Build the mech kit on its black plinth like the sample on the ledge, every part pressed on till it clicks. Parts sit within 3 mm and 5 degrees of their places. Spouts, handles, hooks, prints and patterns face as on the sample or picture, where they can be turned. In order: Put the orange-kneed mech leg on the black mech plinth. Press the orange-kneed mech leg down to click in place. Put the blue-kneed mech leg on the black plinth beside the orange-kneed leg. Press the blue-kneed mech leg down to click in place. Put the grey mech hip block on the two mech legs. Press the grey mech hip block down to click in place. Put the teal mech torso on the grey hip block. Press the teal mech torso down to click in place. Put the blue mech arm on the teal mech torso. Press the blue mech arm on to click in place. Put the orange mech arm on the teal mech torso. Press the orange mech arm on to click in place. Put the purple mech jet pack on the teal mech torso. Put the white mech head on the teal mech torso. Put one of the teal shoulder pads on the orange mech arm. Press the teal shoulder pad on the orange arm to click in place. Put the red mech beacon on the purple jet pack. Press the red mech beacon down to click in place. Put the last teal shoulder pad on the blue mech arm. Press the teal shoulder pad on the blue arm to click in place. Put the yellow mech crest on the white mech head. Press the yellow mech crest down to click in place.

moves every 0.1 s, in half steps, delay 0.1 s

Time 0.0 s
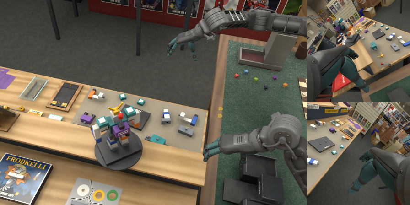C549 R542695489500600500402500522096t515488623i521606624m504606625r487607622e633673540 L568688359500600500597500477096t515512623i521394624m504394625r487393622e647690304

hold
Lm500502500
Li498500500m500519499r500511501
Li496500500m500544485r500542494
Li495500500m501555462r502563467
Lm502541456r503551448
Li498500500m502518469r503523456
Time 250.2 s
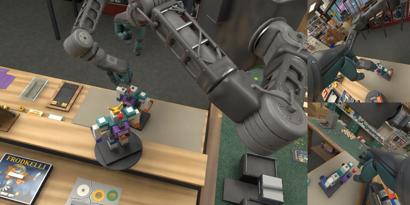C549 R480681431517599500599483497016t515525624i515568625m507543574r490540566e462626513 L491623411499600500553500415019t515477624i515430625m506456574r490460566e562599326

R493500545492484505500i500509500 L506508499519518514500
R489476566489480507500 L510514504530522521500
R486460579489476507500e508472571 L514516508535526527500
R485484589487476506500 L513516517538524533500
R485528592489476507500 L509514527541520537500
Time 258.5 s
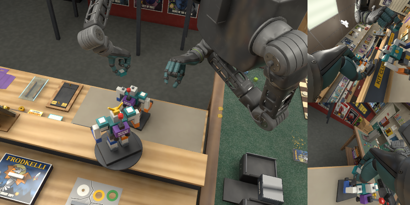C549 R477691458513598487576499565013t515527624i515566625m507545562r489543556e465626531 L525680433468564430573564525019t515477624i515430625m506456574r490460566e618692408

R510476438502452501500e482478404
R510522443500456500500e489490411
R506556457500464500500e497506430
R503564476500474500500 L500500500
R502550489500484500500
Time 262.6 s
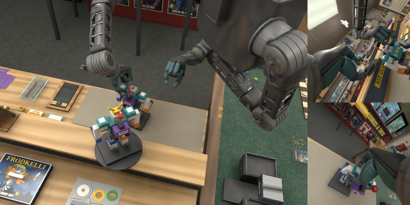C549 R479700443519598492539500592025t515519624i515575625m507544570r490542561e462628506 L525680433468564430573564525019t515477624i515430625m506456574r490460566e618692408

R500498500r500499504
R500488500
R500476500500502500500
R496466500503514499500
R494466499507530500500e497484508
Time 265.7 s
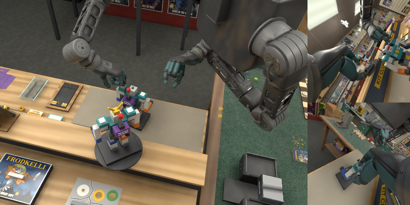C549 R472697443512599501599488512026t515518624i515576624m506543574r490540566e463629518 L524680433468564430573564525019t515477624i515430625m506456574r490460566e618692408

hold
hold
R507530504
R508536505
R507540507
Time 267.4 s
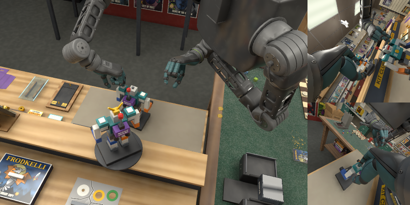C549 R472696443512599501599488512025t515519625i515574626m506543574r490540566e463628518 L525680433468564430573564525019t515477624i515430625m506456574r490460566e618692408

R501478498i499501499
R500492500
hold
hold
R509494501
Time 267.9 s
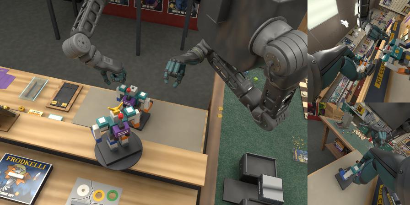C549 R472692443510599501599490512026t515519625i515575625m506543574r490540566e463626519 L525680433468564430573564525019t515477624i515430625m506456574r490460566e618692408

R521486504
R539472505
R552460507e501482522
R563452508e501478522
R566450511e502480520
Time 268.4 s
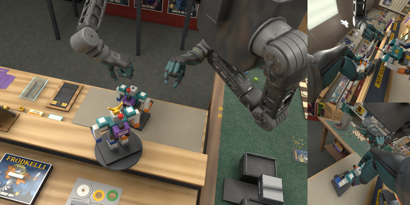C549 R481685444510600501599490512026t515519625i515575625m506543574r490540566e463624522 L525680433468564430573564525019t515477624i515430625m506456574r490460566e618692408

R559458508e502484520
R543470506e501488510
R521484504
hold
hold
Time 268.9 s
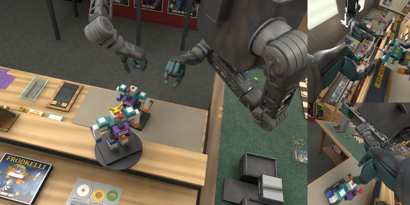C549 R492677446510600501599490512026t515519625i515575625m506543574r490540566e463620526 L525680433468564430573564525019t515477624i515430625m506456574r490460566e618692408

hold
B497503500
B489510500
B476520500
B465529500
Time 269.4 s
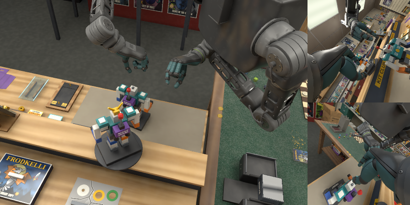C549 R495677445510599501599490512026t515519625i515575625m506543574r490540566e465620525 L527680432468564430573564525019t515477624i515430625m506456574r490460566e620692408

B458535500
B455536500
B458534500
B465529500
B476521500
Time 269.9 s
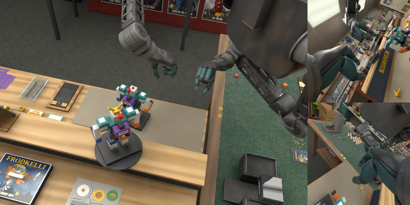C549 R523677439510599501599490512026t515519625i515575625m506543574r490540566e491620519 L556680426468564430573563525019t515477624i515430625m506456574r490460566e646692402

B488510500
B497502508
B502499525
B502499541
B500499548
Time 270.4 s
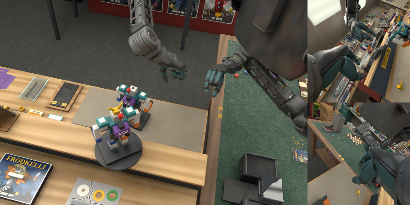C549 R529677433510599502598490516026t515519625i515575625m506543574r490540566e498620514 L562680422471564429572564528019t515477624i515430625m506456574r490460566e656692401

B499500542
B500501525
hold
R500500500
hold
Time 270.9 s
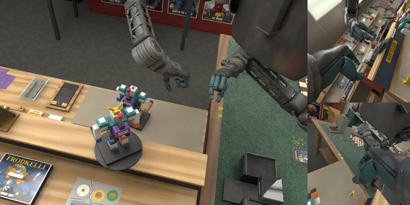C549 R531677424510599503596490526026t515519625i515575625m506543574r490540566e491620500 L565680416478564426569564535019t515477624i515430625m506456574r490460566e661692406

hold
hold
hold
R500502500500502500500t500502500i500499500 L500500500499502502500
R501510493503512505500t500505499i500496499 L500500500498508512500
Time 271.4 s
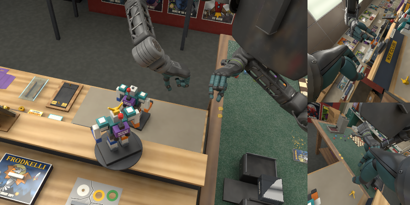C549 R531677425510599503596490526026t515519625i515575625m506543574r490540566e491620500 L565680417478564426569564535019t515477624i515430625m506456574r490460566e661692406

R502520486507524511500t500510498i501491498m500500498r500500498 L498498499496514523500
R505534478508536515500t499500500i500499500m501500500r500500501 L494492495494524532500
R507546472507546516500m500500501r500500501 L488486493494532539500
R510554466506554515500r500500501e501508496 L480478486494536542500
R511554462505556512500t500498500e500506497 L474468478494540542500
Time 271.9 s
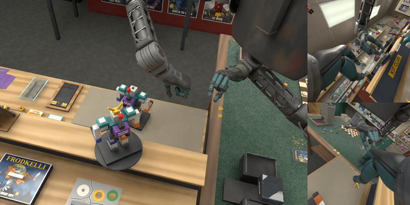C549 R532685420500600507600500496021t515522624i515572625m506543574r490540566e491621499 L562677416449551431556581519019t515477624i515430625m506456574r490460566e663693392

R511554462505558509500e501510493 L469456472495544540500
R512556461502560507500e502514491 L469448466493546536500
R513556459500560503500e502516491 L469438459493548533500
R513558459500560500500 L468430455494550529500
R513560456498558496500 L467424449494550523500
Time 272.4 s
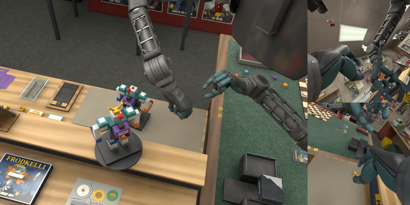C549 R535700410499599512584508447023t515520624i515573625m506543574r490540566e491624497 L553663409413525458529596497019t515477624i515430625m506456574r490460566e660686360

R516560456497558495500 L466420448492550519500e489408373
R516564456496558492500 L464418446491552514500
R515564458498558490500 L461414444491552511500
R512566463496552489500 L460414445489552504500
R510562472496546489500 L457414448488552498500
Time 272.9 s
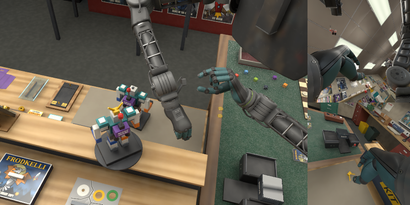C549 R539716399510599509547503412023t515520624i515573625m506543574r490540566e492632493 L544641398401510501510597480019t515477624i515430625m506456574r490460566e658662329

R507550482496534492500e511536493 L458422457490546494500
R503536490498524496500 L459432465489540491500
R501526496498514499500 L461442472489536488500
R500514497498508499500 L461452478489532485500
R500504497 L461460481489528483500
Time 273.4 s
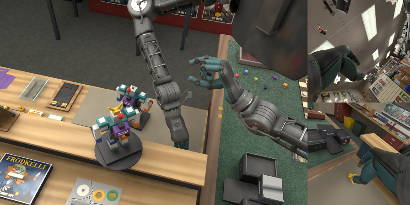C549 R541727395517598504525500403023t515520624i515573625m506543574r490540566e495641491 L533624390409520536507593465019t515477624i515430625m506456574r490460566e656639316

L462462484489526483500
L461464488487524478500
L458466491486522476500e449410489
Re500498497 L455466494485520474500e446406496
L446474499480518468500e432392506
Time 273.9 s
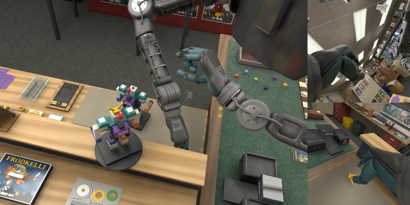C549 R541727394517598503524499403023t515520624i515573625m506543574r490540566e495641492 L523616387424541550515586452019t515477624i515430625m506456574r490460566e644618311

L435478506477516459500e418374520
L425488515474510453500e407362540
L421502525473502448500e401354563
L421518535473494448500
L423532542474486450500
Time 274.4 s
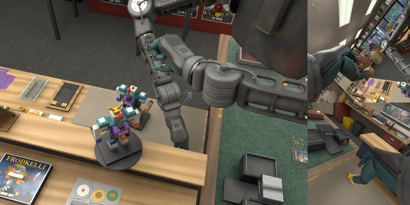C549 R541727394517598503524499403023t515520624i515573625m506543574r490540566e495641492 L506616390452576543539563433019t515477624i515430625m506456574r490460566e623586319

L426548551474480453500
L428556555476474457500
L430560556478468461500e408446635
L430560556481464463500e413470636
L434552551484462466500e421488632
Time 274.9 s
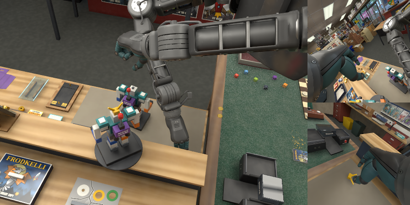C549 R541727395517598503524499403023t515520624i515573625m506543574r490540566e495641492 L488631401480597517571526435019t515477624i515430625m506456574r490460566e597562349

L440540544486462470500e433502624
L452526530488464477500e451510600
L462512518490472484500e465514570
L476502506495482491500e479512540
L490500502498490496500e492506516
